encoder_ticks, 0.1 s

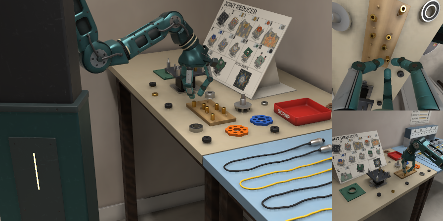R joints 54 11 99 -14 -73 -159, 310 -357 913, 0 0 -100, -26 97 0, 21, tips 0 -19 153, 16 9 152, -16 9 152. Torso joints 779. Base. Camera -1222 -441 1477, 92 11 -38, 10 -99 -3
2659,2173,3180,1888,1220,238,21,0,-19,153,16,9,152,-16,9,152,779,0,0,2048

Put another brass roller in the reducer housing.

2659,2171,3166,1887,1234,242,21,0,-19,153,17,10,153,-16,9,152,779,0,0,2048
